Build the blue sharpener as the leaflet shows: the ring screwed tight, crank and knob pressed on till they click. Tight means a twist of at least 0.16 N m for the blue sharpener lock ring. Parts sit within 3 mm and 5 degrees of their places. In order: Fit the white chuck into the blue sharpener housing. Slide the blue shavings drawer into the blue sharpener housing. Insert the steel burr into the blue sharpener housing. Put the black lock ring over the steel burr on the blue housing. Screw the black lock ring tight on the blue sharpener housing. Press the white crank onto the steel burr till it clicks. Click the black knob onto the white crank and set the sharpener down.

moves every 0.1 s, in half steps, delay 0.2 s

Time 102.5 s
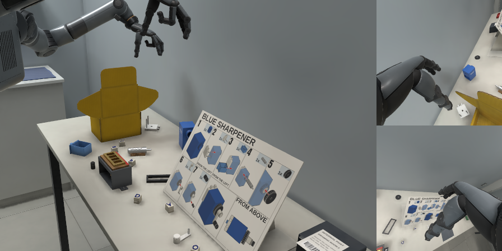C522 R486532505500600501599500489096t517487622i529606623m506607625r487540567e424501427 L460581648511597480401512505089t517506624i528401625m506400625r487460566e359563617

L516614528500498503500
L511616521502500504500
L508618516504500505500
L505620509505502506500
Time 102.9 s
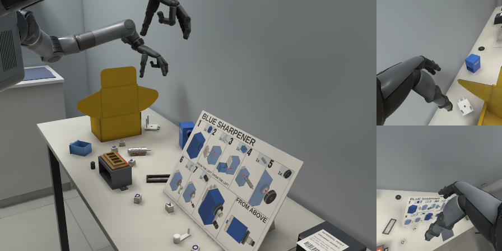C522 R486532505500600501599500489096t517487622i529606623m506607625r487540567e424501427 L464606654509597479401510504089t517506624i528401625m506400625r487460567e365569614

L502618504505502509500
L497606500505502509500
L495590496505504506500
L495566496506504505500
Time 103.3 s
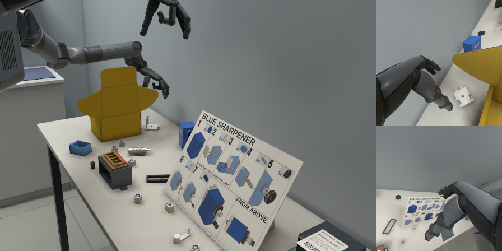C522 R486532505500600501599500489096t517487622i529606623m506607625r487540567e424501427 L464632655502598482400503506090t517507624i528401625m506400625r487460567e373574611

L495542496505502504500
L497518498
hold
L500498500
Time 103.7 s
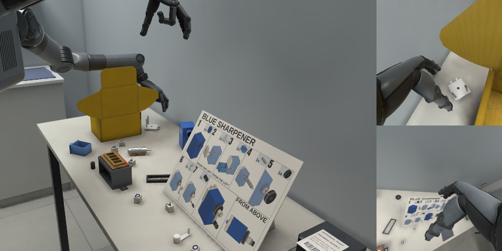C522 R486532505500600501599500489096t517487622i529606623m506607625r487540567e424501427 L463642655499599484400500509090t517507624i528401625m506400625r487460567e376577609

hold
L501500498
L499502494
L498508486
L497514478500498500500
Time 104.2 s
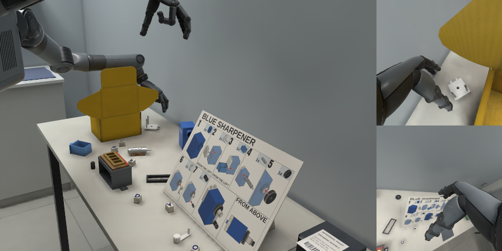C522 R486532505500600501599500489096t517487622i529606623m506607625r487540567e424501427 L463642654499599485400500508090t517507624i528401625m506400625r487460567e375577609

L496520469t500498500i500502500m500502500
L495528471t500495501
L497532475500498500500t500475503i499511502m500512500r500500498
L498536483t500498500i500501500m500501500r500500501
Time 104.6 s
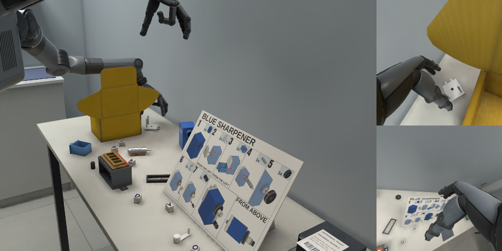C522 R486532505500600501599500489096t517487622i529606623m506607625r487540567e424501428 L462647649499599485400500508086t517505624i528402625m506401625r487460567e372580607

L499536492t501480501i499510501m500510500r500500499
L500532497t500512497i500495498m500496499r500500501
L500526500t500498500i500501500m500503500r500500499
L500520500t499513498i501494499m500494500r500500501
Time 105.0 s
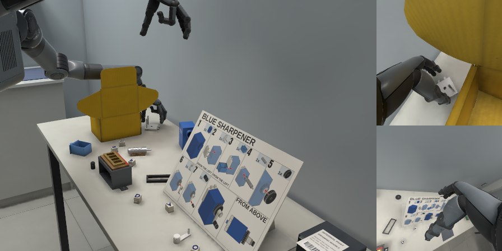C522 R486532505500600501599500489096t517487622i529606623m506607625r487540567e424501428 L462655646499599485400500507063t517490626i528410626m506409625r487460566e373583605

L500512500
hold
L500500500t500504499
hold
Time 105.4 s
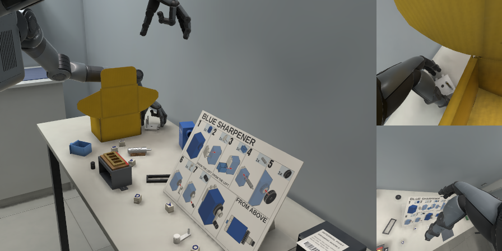C522 R486532505500600501599500489096t517487622i529606623m506607625r487540567e424501427 L462658646499599485400500507081t516502624i528404625m506404625r487460567e374583604

hold
L498502499
L498506499
L500510500
L500510500
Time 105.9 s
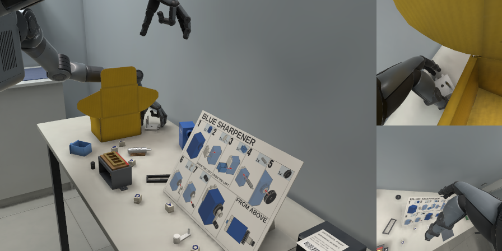C522 R486532505500600501599500489096t517487622i529606623m506607625r487540567e424501427 L462658646499599485400500507083t516503624i528404625m506404625r487460567e374583604

L500510500
L500510500
L500508500
L497498500
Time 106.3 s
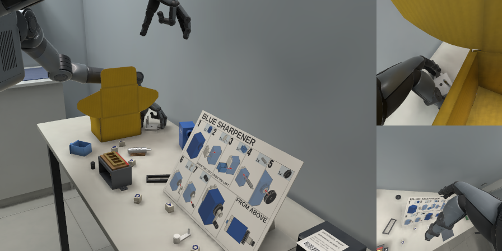C522 R486532505500600501599500489096t517487622i529606623m506607625r487540567e424501427 L462660646499599485400500507083t516503624i528404625m506404625r487460567e376584603

Lm500499500
L502500501
hold
hold
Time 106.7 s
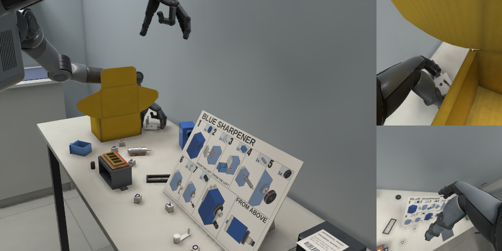C522 R486532505500600501599500489096t517487622i529606623m506607625r487540567e424501427 L462660647499599485400500507083t516503624i528404625m506404625r487460567e376584603

hold
L500498500
Lt500497500i500502500m500503500
Lt500495500i500504500m500505500
Lm500505500
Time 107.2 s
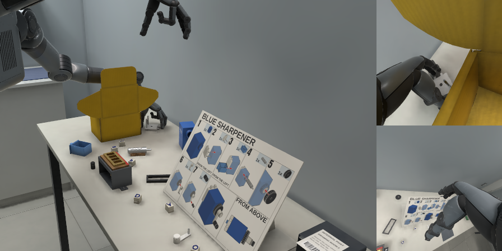C522 R486532505500600501599500489096t517487622i529606623m506607625r487540567e424501427 L462660646499599485400500507082t516503624i528404625m506404625r487460567e376584603

Lt500495500i500504500m500505500
Lt500495500i500504500m500505500
Lt500495500i500504500m500505500
Lt500495500i500504500m500505500
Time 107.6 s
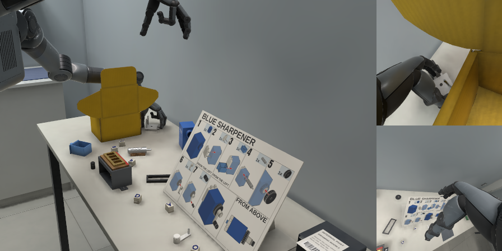C522 R486532505500600501599500489096t517487622i529606623m506607625r487540567e424501427 L462660646499599485400500507070t517497624i528409625m506410625r487460567e376584603

Lt500496500i500504500m500505500
Lt500501500i500504500m500501500
Lt500501500i500504500m500499500
Lt500492500i500502500m500503500r500500499
Lt501483499i500504500m500507499r500500497
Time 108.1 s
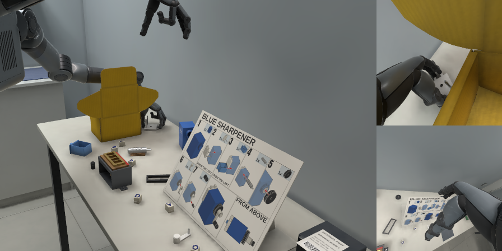C522 R486532505500600501599500489096t517487622i529606623m506607625r487540567e424501427 L462660646499599485400500507065t516495623i527414625m506413625r487460567e376584603

Lt502476499i500507500m500510499
Lt502479499i499509500r500500497
Lt501479498i499511499m500512498r500500497
Lr500500497
Lr500500497
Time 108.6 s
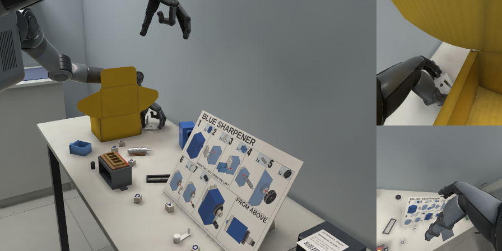C522 R486532505500600501599500489096t517487622i529606623m506607625r487540567e424501428 L462660646499599485400500507061t517491624i527414625m506413625r487460564e376584603

Rt500503501i500498501m500497500 Li499510500r500500497
R498506493502502504500t500505501i500496501m500495500 L498494499
R496516489507506511500m500495500 L499484502t502479498r500499497
R493528479511510519500t500503501i500495501m500495500 L499470504
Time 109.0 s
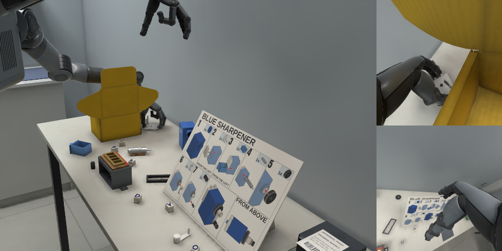C522 R486533505500600501599500489096t517488622i529605624m506606625r487540567e424502427 L462660646499599485400500507061t516492624i527414625m506414625r487460560e375584603

R491538470515514527500t500505500i499495500m500495500 L501460508t501481497i499507499m500516497
R489546466518518532500t500508502i500497501m500498501 L504450518i500506499m500520496r500499499
R487548465519520535500t500527502i499489502m500489500r500500498 L500442526497500500500
R487548465517522536500t500505501i500498500m500497500r500500499 L495430529497500498500
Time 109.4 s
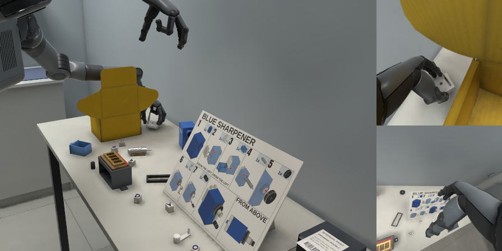C522 R484539500484598511597518481088t517494624i528598625m506599625r487540567e425508422 L462653648499599485400500507050t517485623i526424624m506413625r487459557e373581606

R487546467516522538500t501521501i499489501m500488500r500500498 L489420530497502498500
R485544471516522538500t500487498i500505498m500504500r500500501 L482406526494502495500t501487497i500506499m500508499r500499499
R487542472515524539500 L474392520492502494500t501490498i499507499m500505500
R490534477511520531500r500500502 L476408512492504494500t499507503i500501501m500499503r500502510
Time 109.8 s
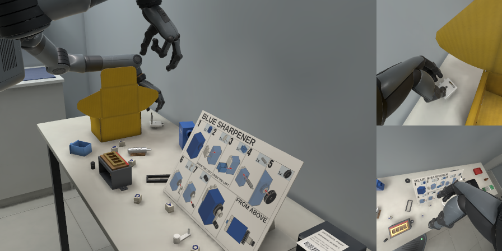C522 R480550494461588528584546470063t517511626i528591626m506591625r487540565e426517417 L461637654500598483400502507022t518469621i526429624m506432621r487458557e370576610

R493516489 L488454503t498507504i500500502m500499503
L497490500498500499500t498506504i500500502m500500503
Lt499499501i500504500m500503501
Lt500495500i499506500m500505500
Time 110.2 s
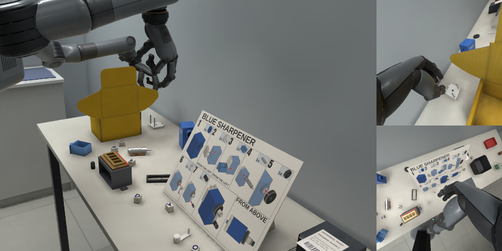C522 R478555490451578539571562465084t517497624i528597624m506597625r487540567e426521415 L457621656504598479401506509021t517470623i525432625m506433624r487460565e366573612

Lt500494500i499506500m500505500
Li500505500m500505500
Lt500496500i499506500m500505500
Lt500495500i499506500m500505500
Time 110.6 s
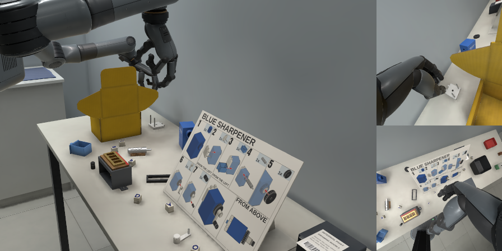C522 R478555490451578538571562465084t517497624i528597624m506597625r487540567e426521415 L457622657504598478401506508011t517466624i525438625m506438625r487460567e366573612

Lt500495500i499506500m500505500
Lt500504500i500497500m500498500
L501506498502502501500t500511500i501490500m500490500
L504516495t500517500i502484500m500484500
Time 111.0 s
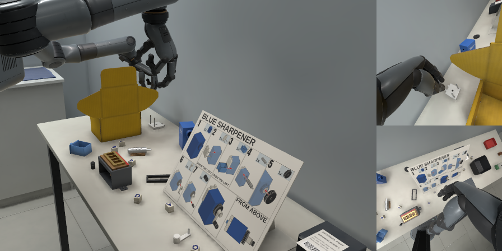C522 R478555490451578538571562465084t517497624i528597624m506597625r487540567e426521415 L457622657504598478401506508000t517461624i524445625m506444625r487460567e366573612

L506532492504504501500t500519500i502482500m500482500
L509546489506508502500t500516500i501484500m500485500
L510554487509508502500m500490500
L510558487510508503500
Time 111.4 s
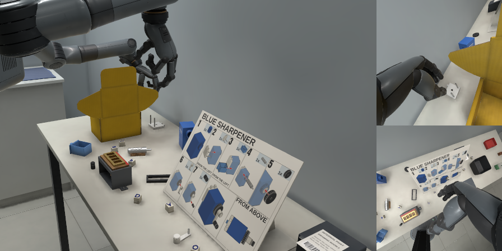C522 R478555490451578538571562465084t517497624i528597624m506597625r487540567e426521415 L458627655502598481401505511035t517479624i526427625m506427625r487460567e368574611

L511558486509510505500
L514556485508508503500
L515550484506506502500
L515544484504504501500
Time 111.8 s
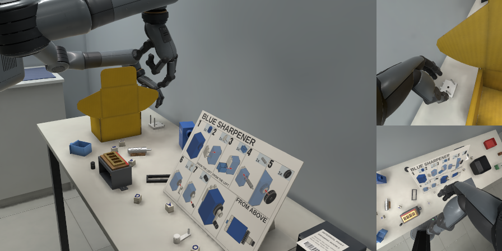C522 R478555490451578538571562465084t517497624i528597624m506597625r487540567e426521415 L460639653499599487402501518049t517486624i527420625m506420625r487460567e373577609

L518538484503502500500
L519532482
L518530484
L514528483
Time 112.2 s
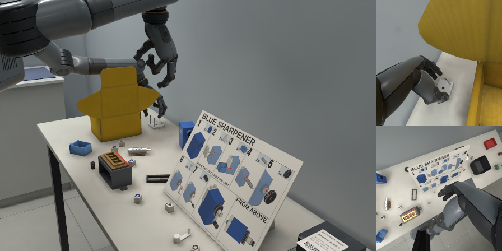C522 R478555490451578538571562465084t517497624i528597624m506597625r487540567e426521415 L464649649498599489402500521049t517486624i527420625m506420625r487460567e378580606

L508524483
L498522486
L490518487
L483516486
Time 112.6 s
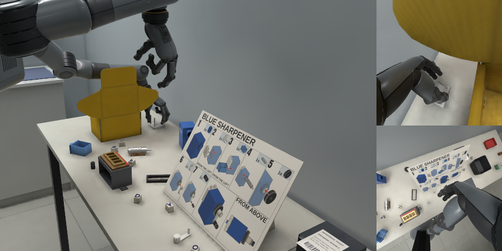C522 R478555490451578538571562465084t517497624i528597624m506597625r487540567e426521415 L467655645498599490402500521049t517486624i527420625m506420625r487460567e380582604

L480514487
L480512490
L487508497
L492504507
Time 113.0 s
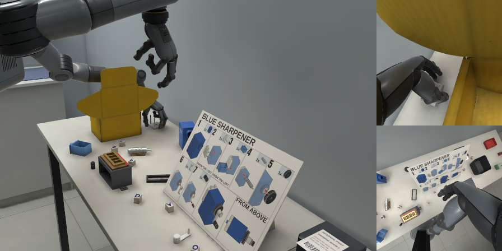C522 R478555490451578538571562465084t517497624i528597624m506597625r487540567e426521415 L463659643498599490402500521049t517486624i527420625m506420625r487460567e375584603

L494502511
L493500512
L489498517
L488498521
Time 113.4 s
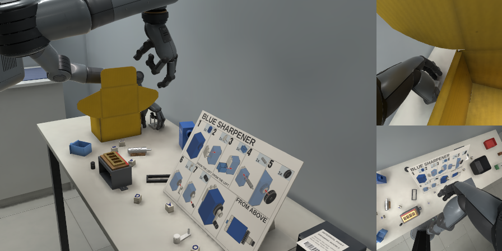C522 R478555490451578538571562465084t517497624i528597624m506597625r487540567e426521415 L461660644498599490402500521049t517486624i527420625m506420625r487460567e375584603

L487500523
L486500522
L484500523
L486498525
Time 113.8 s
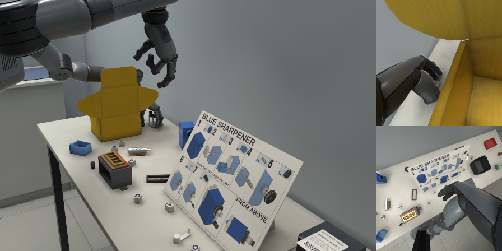C522 R478555490451578538571562465084t517497624i528597624m506597625r487540567e426521415 L458660649498599490402500521049t517486624i527420625m506420625r487460567e376582604

L487498523
L487498520
L493496512
L500492503
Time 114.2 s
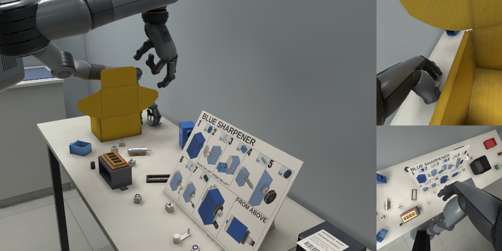C522 R478555490451578538571562465084t517497624i528597624m506597625r487540567e426521415 L455659654498599490402500521049t517486624i527420625m506420625r487460567e379580606

L501486498
L500480497t500502500i500499500m500499500
L500470497500498500500t500508500i501493500m500493500
L503460500500494500500t500502500i500499500m500499500
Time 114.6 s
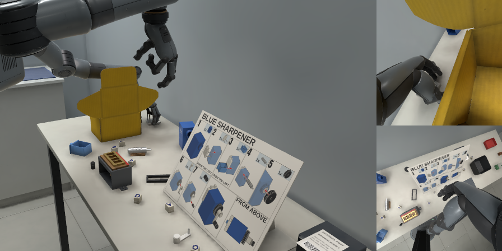C522 R478555490451578538571562465084t517497624i528597624m506597625r487540567e426521415 L455657654498599490402500521049t517486624i527420625m506420625r487460567e377580606

L504458508502484501500t500506500i501495500m500495500
L505464516502472501500t500509500i501491500m500491500
L509472525503456500500t500515500i501485500m500485500
L512478530503444500500t500513500i501487500m500486500
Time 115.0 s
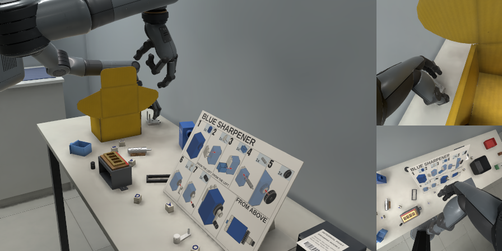C522 R478555490451578538571562465084t517497624i528597624m506597625r487540567e426521415 L456649656498600490401499512059t516491624i527416625m506415625r487460567e370580607

L514480531503444500500i501492499
L513484528503450500500
L510490520503462500500
L507494513501474498500
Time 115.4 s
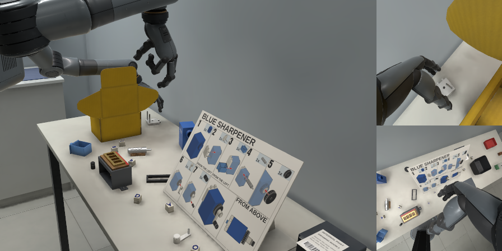C522 R478555490451578538571562465084t517497624i528597624m506597625r487540567e426521415 L458644662501600493404499473089t516506624i528401625m506400625r487460567e366581606

L502496507500488500500
L500500503500496500500
L500500500
hold
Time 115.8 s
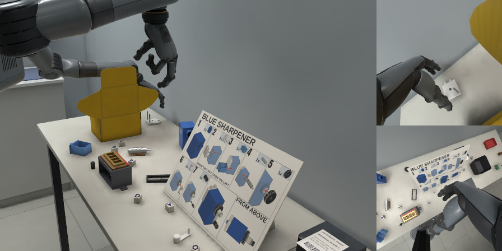C522 R478555490451578538571562465084t517497624i528597624m506597625r487540567e426521415 L460643665503600493409500458090t516506624i528400624m506400625r487460567e366582606

hold
L501508498502502501500
L501516498503502502500
L504526498506504502500
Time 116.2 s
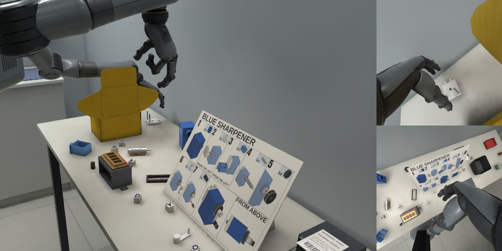C522 R478555490451578538571562465084t517497624i528597624m506597625r487540567e426521415 L460643665503600494409500458089t516506624i528400624m506400625r487460567e366582605

L506534499506506502500t500499500i500504501m500502500
L506542499506506502500i500502501m500501500
L506544499506506502500t500492502i500505501m500504500r500500498
L503538500506504502500t500498500i500502500r500501500
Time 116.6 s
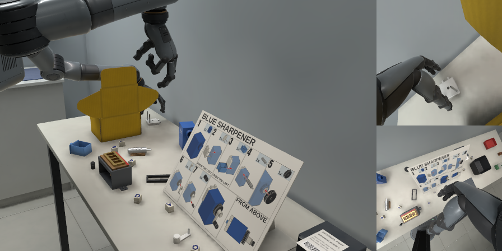C522 R478555490451578538571562465084t517497624i528597624m506597625r487540567e426521415 L461651665501600498408500461087t516505624i528402625m506401625r487460567e369584604

L503528500t500495501i500502500r500500499
L500520500t501489501i500504501m500505500r500500498
L500512500t500502499i500499500m500500499r500500501
Lt500499500i500501500m500503500r500500501
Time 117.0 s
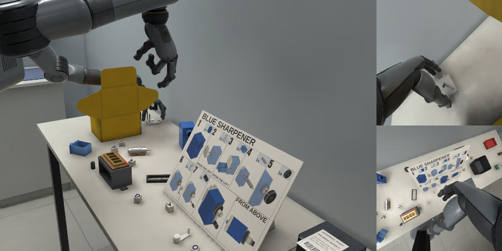C522 R478555490451578538571562465084t517497624i528597624m506597625r487540567e426521415 L461658665500600500407500463078t517499625i528405626m506404625r487460565e373585603

L498502499t500508498i500497499m500497500r500500502
Lt501500500i500499500m500501500
Lt500504499i500498499m500498500
hold
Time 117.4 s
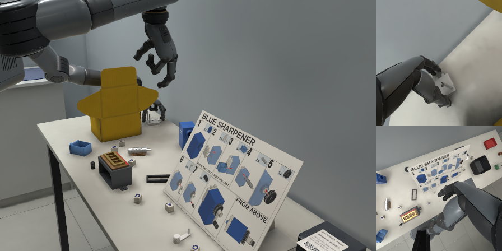C522 R478555490451578538571562465084t517497624i528597624m506597625r487540567e426521415 L461658665500600500407500463080t517501624i528404625m506405625r487460567e373585602

L500504500
L500508500
L500510500
L500510500
L500510500
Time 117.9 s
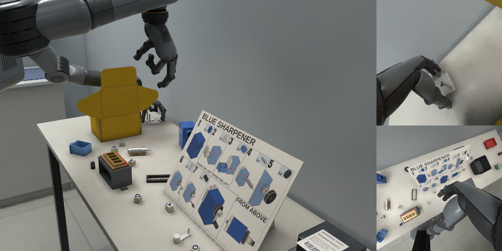C522 R478555490451578538571562465084t517497624i528597624m506597625r487540567e426521415 L461660665500600500407500463083t517503624i528403625m506404625r487460567e374585602

L500508500
L500500500m500499500
hold
hold
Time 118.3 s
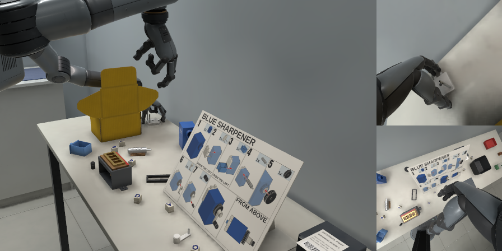C522 R478555490451578538571562465084t517497624i528597624m506597625r487540567e426521415 L461661665500600501407500463083t517503624i528403625m506404624r487460567e375585602

L500500500
hold
hold
hold
L500498500t500498499i500504500m500503500
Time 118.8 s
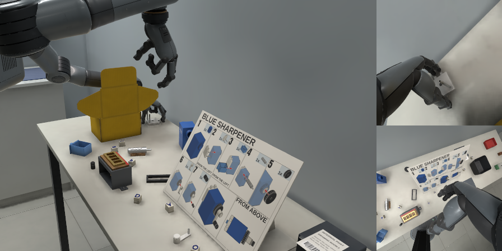C522 R478555490451578538571562465084t517497624i528597624m506597625r487540567e426521415 L461661665500600500407500463083t517503624i528403625m506403624r487460567e374585602

Lt500496500i499506500m500505500
Lt500496500m500505500
Lt500494500i499506500m500505500
Li499506500m500505500
Lt500496500i499506500m500505500
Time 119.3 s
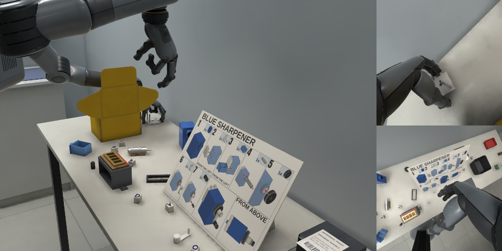C522 R478555490451578538571562465084t517497624i528597624m506597625r487540567e426521415 L461661665500600500407500463073t517499624i528410625m506409624r487460567e374585602

Lt500495500i499506500m500505500
Lt500495500i500501500m500505500
Lt499500500m500505500
Lt500496500i500503500m500501500
Lt500488500i499507500m500504499r500500498
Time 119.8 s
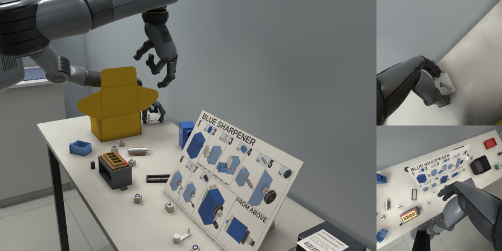C522 R478555490451578538571562465084t517497624i528597624m506597625r487540567e426521415 L461660665500600500407500463065t517496623i527414625m506415625r487460567e374585602

Lt501479499i499510500m500507499r500500497
Lt501478499i499510500m500509499
Lt502478499i499511500m500511499r500500497
Li499512499r500500497
hold
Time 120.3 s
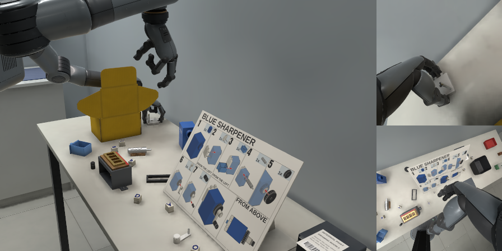C522 R478555490451578538571562465084t517497624i528597624m506597625r487540567e426521415 L461660665500600500407500463062t516493624i527415625m506414624r487460564e374585602

Lt502479498r500500497
hold
R498502493502502504500 L498490499
R495504484504504508500 L498476499r500499497
R491508473507508513500 L498456503500500497500
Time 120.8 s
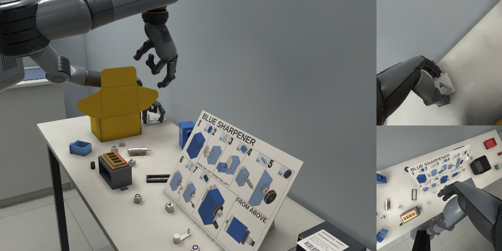C522 R478555490450578538571562465084t517497624i528597624m506597625r487540567e426521415 L461660665500600500407500463061t516494624i527416625m506415625r487460560e374585602

R488512463508512519500 L495434506
R485514458510514523500 L490414513498502496500
R485514458513514525500 L484400521496504492500t503478498r500499499
R485516461512514527500 L480390522494506488500
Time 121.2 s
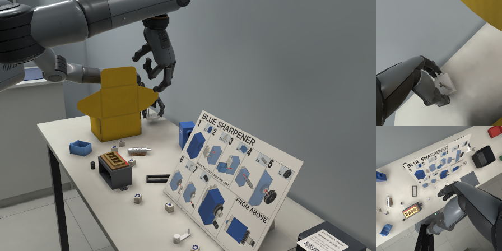C522 R476557484445570546560571464084t517497624i528597624m506597625r487540567e424525409 L461649666501600500407501463061t516494624i527416625m506415625r487459557e367582605

R485516463511516529500 L477384520493510487500
R485516468511516529500 L476380512493512487500
R483516469509514527500 L477380500492514484500
R485516471508514529500 L479380484491518483500
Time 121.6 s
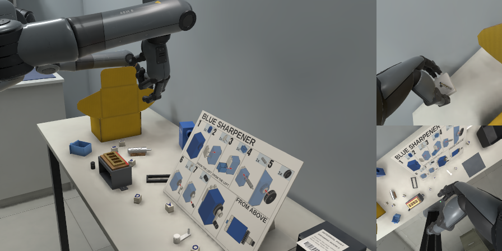C522 R472560476438552559540585466084t517497624i528597624m506597625r487540567e421531403 L456625671510599496406508468061t517494624i527416625m506415625r486458556e358575611

R485516473508516529500 L481382470491520483500
R486516476508516529500 L483388456492522484500
R486516479508514529500 L485394445492524484500
R486516482506514528500 L487402432492526484500
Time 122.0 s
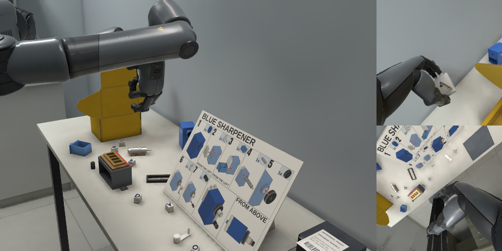C522 R469563471436535569516593468084t517497624i528597624m506597625r487540567e419537400 L452598666522597489404519480061t517494624i527416625m506415625r486458556e351572612

R485516483506514528500e490514487 L489408420491528485500
R485516486505514529500e491506488 L490418411491530485500
R486516489505514529500 L493426405492532484500
R485516491505512529500 L495434399492532484500
